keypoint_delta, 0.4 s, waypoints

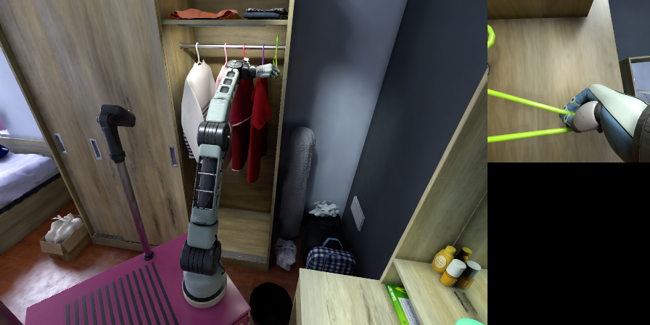R 170 198 1220, 78 42 46, 63 -50 -60, 0, tips 13 42 101, 19 43 105, 4 38 102, -9 36 47, -18 35 43. Camera 1588, 0 51 86, 100 -1 0

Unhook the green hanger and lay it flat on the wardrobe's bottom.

R479506462506516473505513475t503526482i496485493m500491494r500498501l500500500
